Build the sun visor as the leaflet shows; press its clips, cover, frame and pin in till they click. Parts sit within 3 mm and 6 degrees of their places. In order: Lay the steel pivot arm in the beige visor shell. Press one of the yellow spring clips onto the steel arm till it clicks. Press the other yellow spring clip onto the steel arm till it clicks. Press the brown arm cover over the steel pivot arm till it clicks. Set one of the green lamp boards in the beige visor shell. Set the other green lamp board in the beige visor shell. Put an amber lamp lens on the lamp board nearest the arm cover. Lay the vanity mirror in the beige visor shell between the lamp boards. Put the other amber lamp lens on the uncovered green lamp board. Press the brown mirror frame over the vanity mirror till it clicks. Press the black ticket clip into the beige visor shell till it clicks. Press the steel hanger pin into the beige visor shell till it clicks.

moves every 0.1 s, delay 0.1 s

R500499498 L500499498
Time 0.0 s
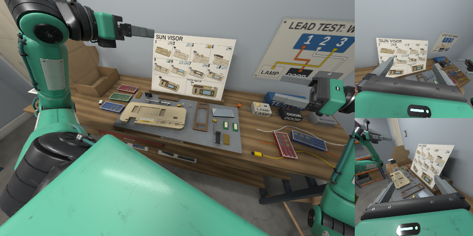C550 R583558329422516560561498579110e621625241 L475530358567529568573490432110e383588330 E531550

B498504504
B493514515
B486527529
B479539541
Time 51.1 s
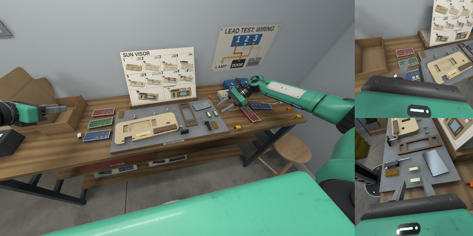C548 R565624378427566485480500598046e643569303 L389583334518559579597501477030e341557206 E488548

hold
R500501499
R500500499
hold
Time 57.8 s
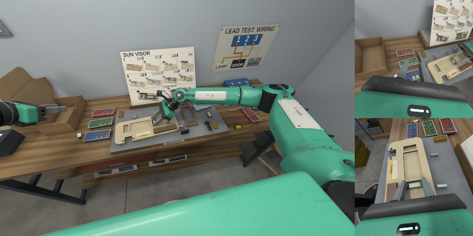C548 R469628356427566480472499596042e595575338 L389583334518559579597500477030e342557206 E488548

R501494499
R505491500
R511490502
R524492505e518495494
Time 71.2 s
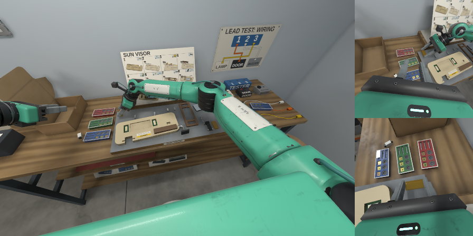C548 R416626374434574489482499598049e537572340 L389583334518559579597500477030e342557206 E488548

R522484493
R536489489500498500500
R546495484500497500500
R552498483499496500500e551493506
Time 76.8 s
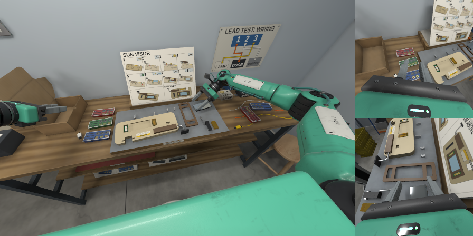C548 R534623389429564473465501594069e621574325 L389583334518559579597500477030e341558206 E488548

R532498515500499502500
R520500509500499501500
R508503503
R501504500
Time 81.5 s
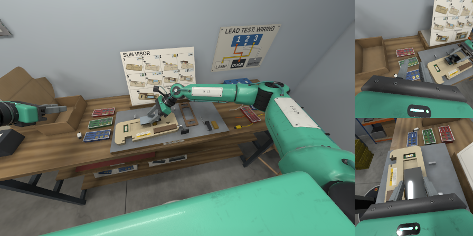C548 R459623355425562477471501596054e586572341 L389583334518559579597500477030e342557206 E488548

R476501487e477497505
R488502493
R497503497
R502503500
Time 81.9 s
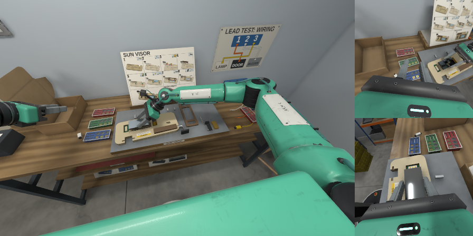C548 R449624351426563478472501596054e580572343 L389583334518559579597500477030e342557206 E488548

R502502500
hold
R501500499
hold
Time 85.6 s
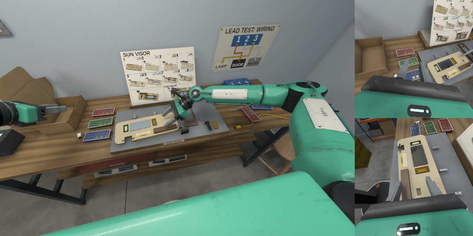C548 R490621352426565482476499597065e619568327 L389583334519559579597500477030e342557206 E488548

R554499501
R554499501500501499500e535495471
R555500501500501498500
R554500501500501498500
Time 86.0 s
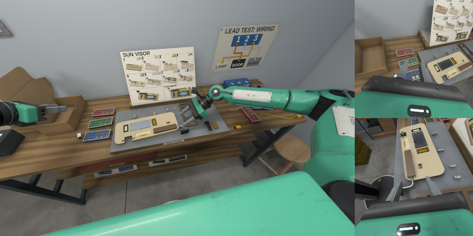C548 R514621353427566484478500597065e635567314 L389583334518559579597500477030e341557206 E488548

R553499501
R554499501500501499500
R554500501500501498500
R553500501500501498500
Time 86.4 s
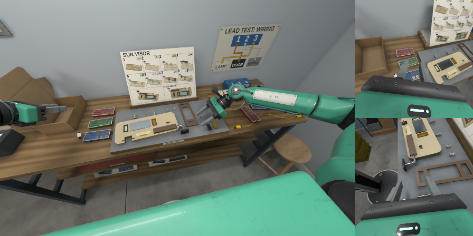C548 R537621354428568485479500598065e646566300 L389583335518559579597500477030e341557206 E488548

R551500501
R540502501499501499500e511493482
R529504501e506495489
R514504500
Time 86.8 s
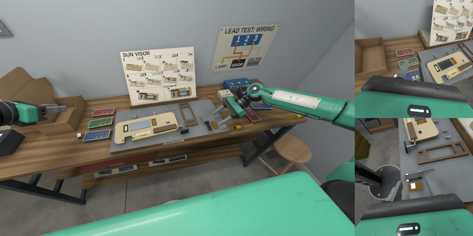C548 R556622355429569486481501598065e651564291 L388583335518559579597501477030e341557207 E488548

R504505499
R499504499
R499503499
R500502499
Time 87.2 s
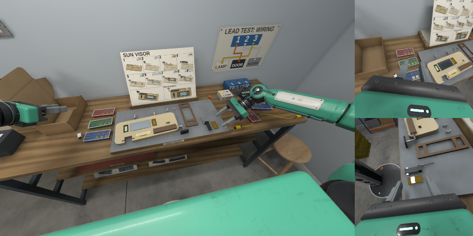C548 R558625355429569485481501598065e652564291 L389583335518559579597501477030e341557206 E488548

hold
hold
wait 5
R499499499
hold
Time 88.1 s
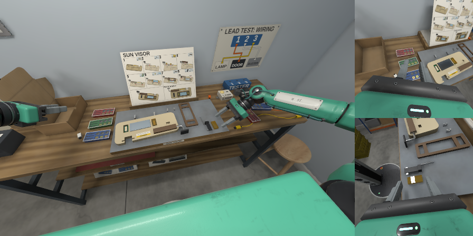C548 R558625355429569485481501598065e652564291 L389583335518559579597501477030e341557206 E488548

R500499499
hold
R499500499501500500500
R492503498
R485506497502500500500
R486510498
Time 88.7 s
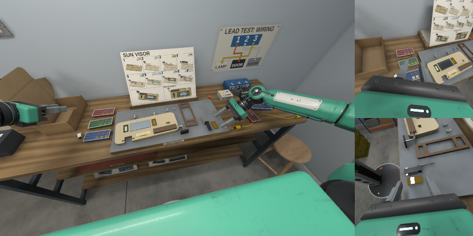C548 R556626355429569486481500598065e651565292 L389583335518559579597501477030e341557206 E488548

R491512498
R496509498
R499504499
R501501499
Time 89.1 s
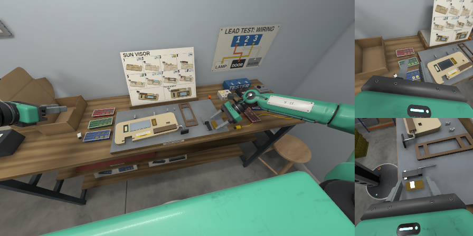C548 R552630354429569487481499598065e650566294 L389583335518559579597501477030e341557206 E488548

hold
hold
R500500500500499500460
R500500500500499500460
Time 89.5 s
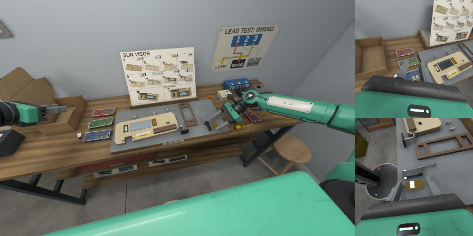C548 R553631354429569487481499598065e650567294 L389583335518559579597501477030e341557206 E488548

R500499499500500500460
R500499499500501500460
R500498499500500500490
R501494499500500500490
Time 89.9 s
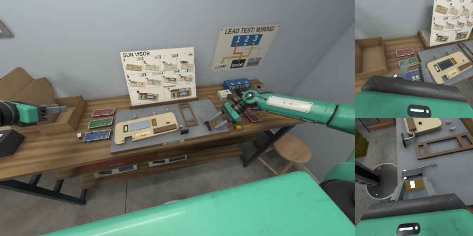C548 R552631355429569487481499598049e650567294 L389583335518559579597501477030e341557206 E488548

R500490499501500500490
R500487499
R497485499
R487484498
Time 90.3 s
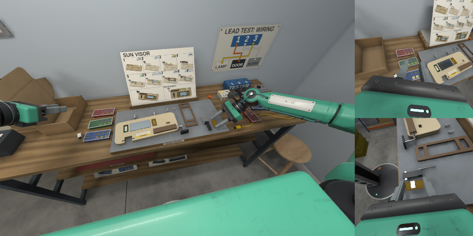C548 R552627355429569487480498598049e650565293 L389583335518559579597501477030e341557206 E488548

R474486497
R459490497500499500500e485499525
R449496496
R445499496500499500500
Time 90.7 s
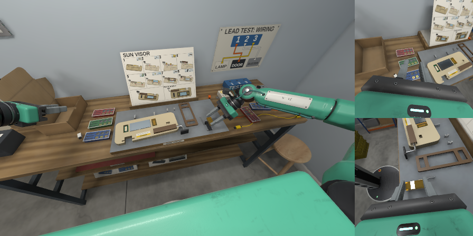C548 R539622354429570486479498598049e645565302 L388583335518559579597501477030e341557207 E488548

R443499495
R444499495500499500500
R445499495e465499536
R444499495500499501500
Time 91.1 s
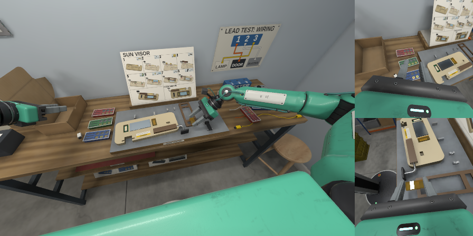C548 R515622352430570485478499597049e631566318 L389583335518559579597501477030e341557206 E488548

R445499495
R446500495500499500500
R446499495e453499530
R446499495e453497527
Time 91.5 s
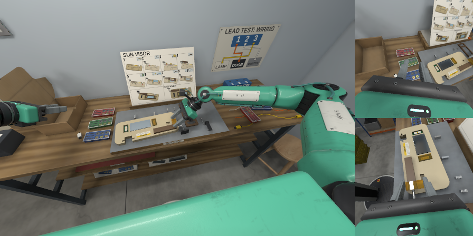C548 R491622350430569483476500597049e613567331 L389583334518559579597500477030e342557206 E488548

R444499495500499500500e450497525
R445499496
R446499496
R446499495501499501500
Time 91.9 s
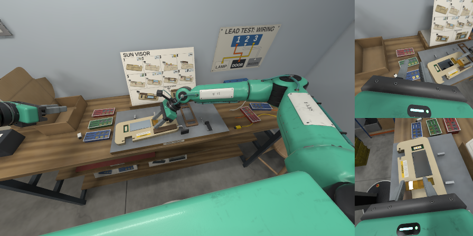C548 R466622348431570482475500597049e591566341 L389583334518559579597500477030e342557206 E488548

R446499495
R445498495e444500509
R447498496500500500500e446501505
R458499497500499500500e456504502
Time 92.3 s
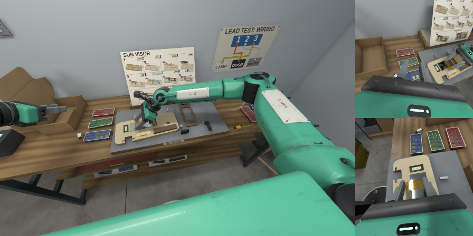C548 R442622346431569481473500596049e568566344 L389583334518559579597500477030e342557206 E488548

R470501497e468505500
R486503499e482503500
R497502500e492502500 L502497499500500500500
R502503499e499506499
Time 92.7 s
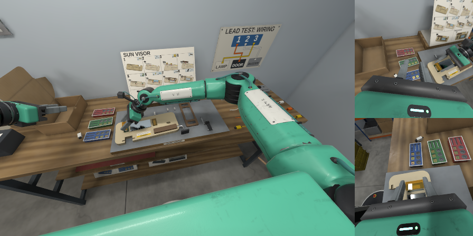C548 R431622346431570480473500596049e560566344 L389583334519559579597500477030e342557206 E488548

R501502499e500506499
R501502499e497502500
Re498502500 L501500499
hold
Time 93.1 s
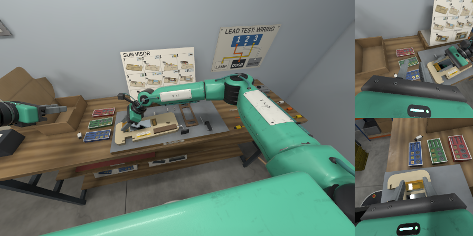C548 R431624346431569480473500596049e560567344 L389583334519559579597500477030e342557206 E488548

hold
hold
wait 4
R502499499
hold
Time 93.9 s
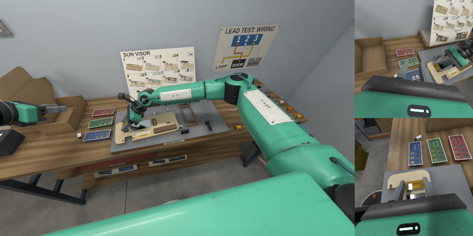C548 R431624346431569480473500596049e560568344 L389583334519559579597500477030e342557206 E488548

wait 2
R502500499
R503501498
R503502498
R502504499
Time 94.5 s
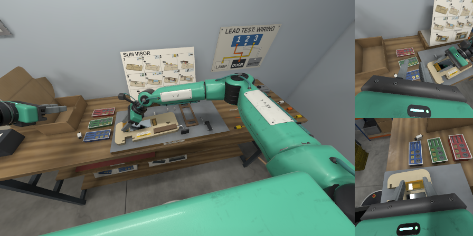C548 R432625345431569480473500596049e561568344 L389583334519559579597500477030e342557206 E488548

R502506499
R501506499
R502504499
hold
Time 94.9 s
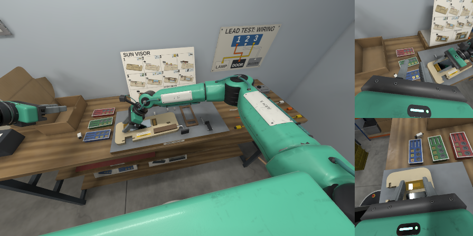C548 R432627345431569480473500596049e561570344 L389583334519559579597500477030e342557206 E488548

R501499499
hold
R501499499500500501511
hold
R501499500500500500500
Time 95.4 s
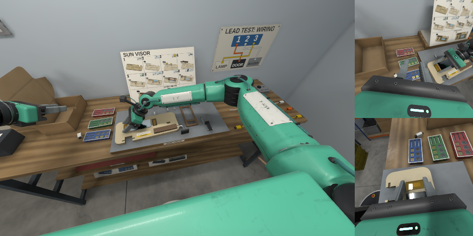C548 R432628345430569480473500596060e561570344 L389583334519559579597500477030e342557206 E488548

hold
R501498499
R501495499
R502491499
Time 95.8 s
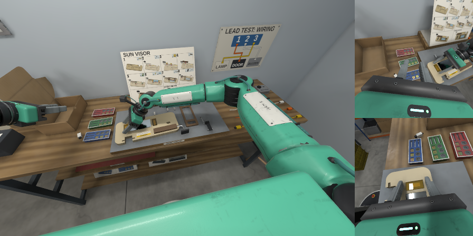C548 R432627345430569480473500596060e561570344 L389583334519559579597500477030e342557206 E488548

R507490501500503498500
R513491504500506496500
R520495507499510493500
R526498509499514490500
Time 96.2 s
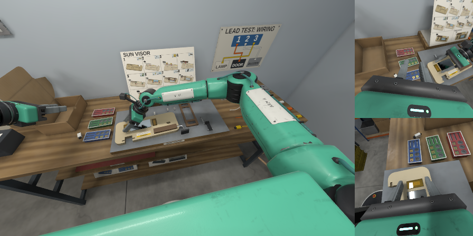C548 R435624347432572484479501598060e564562345 L389583334519559579597500477030e342557206 E488548

R528500510499515489500
R529500510499516489526
R530500510499516489500
R531500510499516489500e503468496
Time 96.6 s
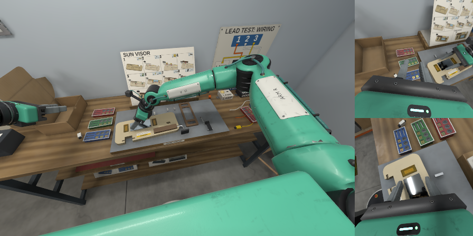C548 R447624351442582497502505600083e567547344 L389583334519559579597500477030e342557206 E488548

R531500509499516490500
R532499510500516491500
R533499510500517492500
R534499510500518493500
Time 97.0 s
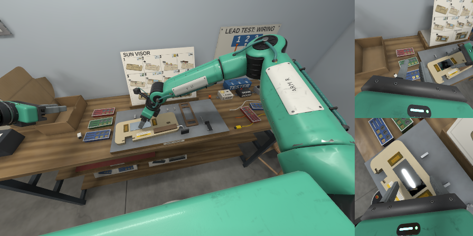C548 R460624356455589509527504596086e570535342 L389583334519559579597500477030e342557206 E488548

R535500510501518494500
R535500510502518496500e510482494
R535499510504518498500
R536498509505519499500e520496496
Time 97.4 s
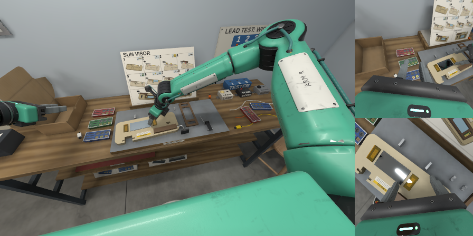C548 R475625361465591521552500585086e575528339 L389583334519559579597500477030e342557206 E488548

R535498509505518501500e528508498
R535499510506518502500e529510498
R534499509507517504500e527507496
R532499508508516505500
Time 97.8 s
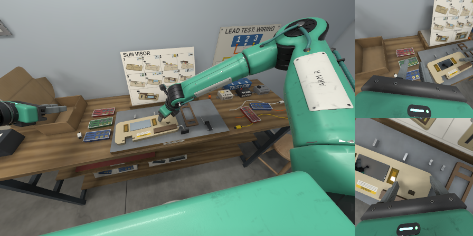C548 R489624365471588537573495568086e587530338 L389583334519559579597500477030e342558206 E488548

R532498508509516506500
R532498508509516506500
R532498508510515507500
R531498508510515507500e525516494
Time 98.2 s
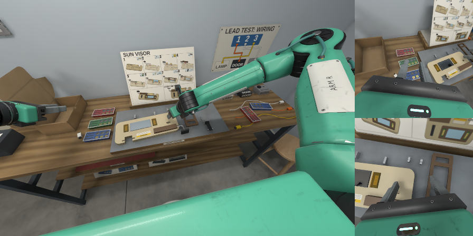C548 R503624369474580555587495549086e601537335 L389583334519559579597500477030e342557206 E488548

R532497508509515507500e522514493
R531497507509515506500e521515493
R526498506508512505500e517515494
R519499504506509504500e511511496
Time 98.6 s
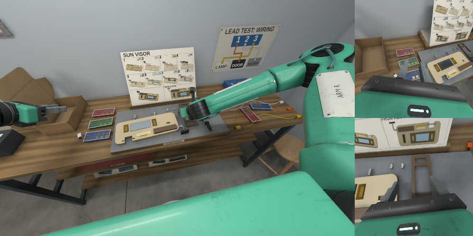C548 R516623372480569570596499528086e610543332 L389583334519559579597500477030e342557206 E488548

R510501502e506507498
R504504500e501505500
R501504500
R500503499
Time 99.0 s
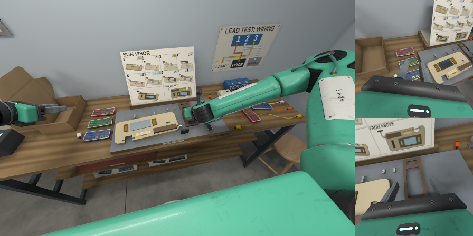C548 R519624373483566573597501523086e611545331 L389582334518559579597500477030e342557206 E488548

hold
R501500499
hold
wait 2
R498504507
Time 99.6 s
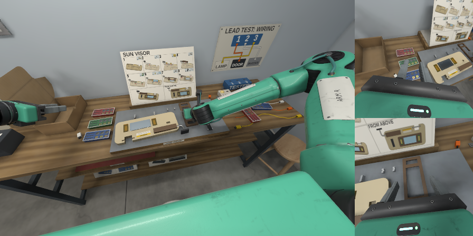C548 R519625373483566573597500523086e611546332 L389582334519559579597500477030e342557206 E488548

R496509515501500501500
R497513514
R499514508e492507505
R500510502e493503504
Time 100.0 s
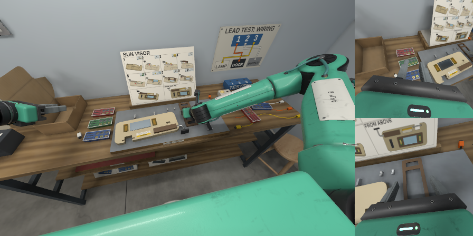C548 R518629378482565574597501522086e609549333 L389583334518559579597500477030e342557206 E488548

R500505499e497504502
R501502499
hold
hold
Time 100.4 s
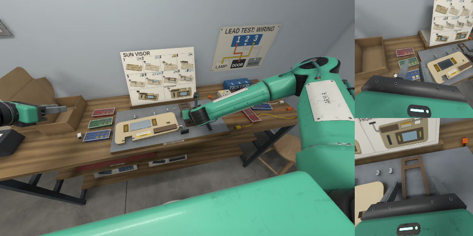C548 R518632379482565574597501523086e608550334 L389583334519559579597500477030e342557206 E488548

R501499499500500500460
R501499499500500500460
R501499499500500500460
R501499499500500500490
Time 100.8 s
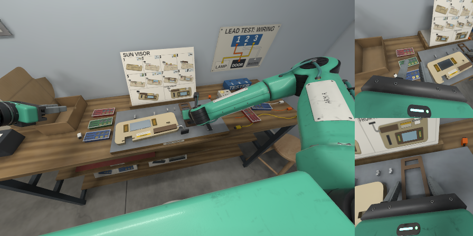C548 R518632379482565574597501523071e608550334 L389583334518559579597500477030e342557206 E488548

R501498499500500500490
R501494499500500500490
R501490499
R501488499
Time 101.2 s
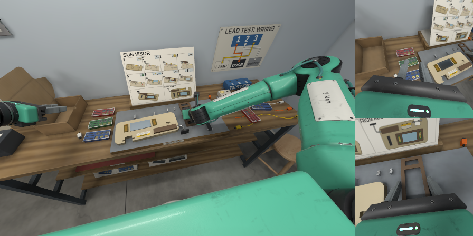C548 R518630379482565574597501523071e609549333 L389583334519559579597500477030e342557206 E488548

R499486499
R495483498498497499500e498485499
R490482496496493497500e496478499
R483484493494489496500e489476501
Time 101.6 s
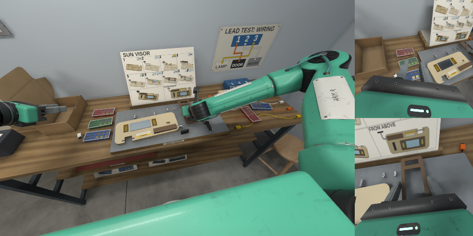C548 R515623378480568571596500527071e608543333 L389583334518559579597500477030e342557206 E488548

R478488492492487494500
R476490492491485493500e485480503
R476492491490485494500e488491503
R476491490491484494500e487491503
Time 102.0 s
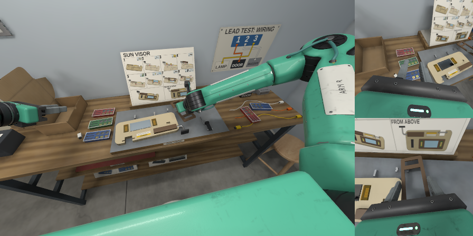C548 R505619375474578557588496547071e603535334 L389583334519559579597500477030e342557206 E488548

R477492490491484494500e481487504
R476492490492484495500e478485504
R475492490492484495500
R476494490493483496500
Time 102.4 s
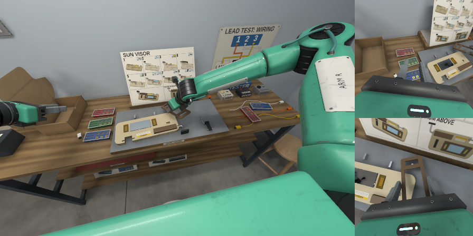C548 R494616371469587540574496567071e594529335 L389583334518559579597500477030e342557206 E488548

R475494490493482497500
R475496489494482499500
R475497488495482500500
R475499488496481501500
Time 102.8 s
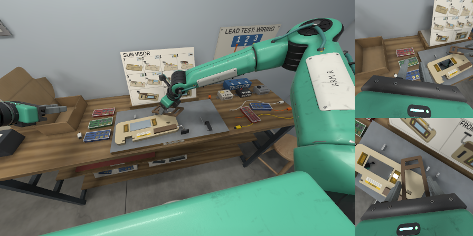C548 R484615367464590525556500583071e589529337 L389583334518559579597500477030e342557206 E488548

R475500489497482503500
R475501489499482505500e492516506
R476502488499482507500e492518506
R477503488500483508500e496523506
